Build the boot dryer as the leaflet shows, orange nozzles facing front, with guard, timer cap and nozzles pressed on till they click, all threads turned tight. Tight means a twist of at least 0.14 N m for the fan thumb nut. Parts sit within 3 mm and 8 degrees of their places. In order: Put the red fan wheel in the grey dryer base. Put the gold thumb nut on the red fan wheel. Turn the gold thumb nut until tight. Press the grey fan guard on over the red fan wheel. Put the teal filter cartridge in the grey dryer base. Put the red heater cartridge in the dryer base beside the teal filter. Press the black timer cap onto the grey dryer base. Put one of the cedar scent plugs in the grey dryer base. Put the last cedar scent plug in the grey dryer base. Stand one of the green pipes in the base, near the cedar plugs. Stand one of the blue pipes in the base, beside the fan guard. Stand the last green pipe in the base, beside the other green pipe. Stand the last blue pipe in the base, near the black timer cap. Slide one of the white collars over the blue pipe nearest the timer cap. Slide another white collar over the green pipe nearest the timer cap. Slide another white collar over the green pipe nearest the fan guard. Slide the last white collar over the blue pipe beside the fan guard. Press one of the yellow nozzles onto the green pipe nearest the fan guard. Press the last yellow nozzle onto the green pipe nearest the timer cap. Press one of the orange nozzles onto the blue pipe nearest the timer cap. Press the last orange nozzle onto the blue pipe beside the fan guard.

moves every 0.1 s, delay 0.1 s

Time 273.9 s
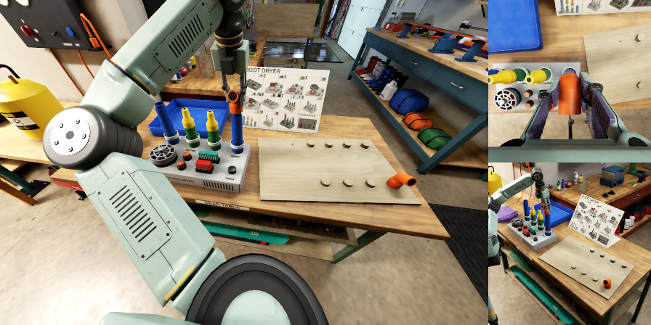C546 R493557378504597523598501479032e440544304

R500506500
hold
hold
R500507500
R500511500
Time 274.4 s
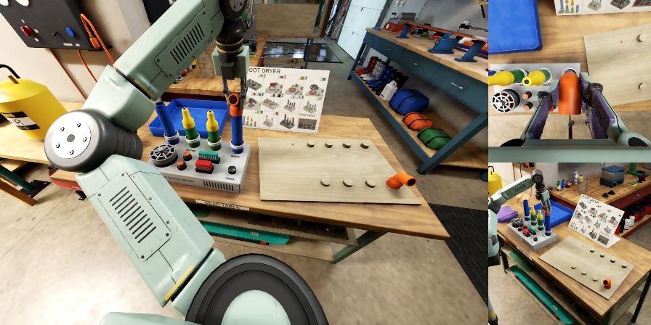C546 R493560378504597524598501479032e439545304

R500511501
R500512501
R500513501
R500513501
R500515501
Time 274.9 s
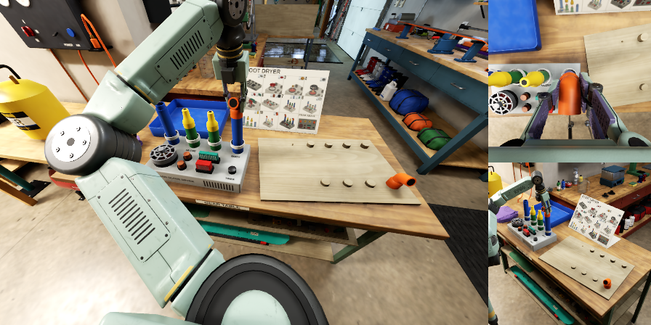C546 R493562378505597525598500479032e438547304

R500516501
hold
R500516502
R500512502
R500508502
R500507502
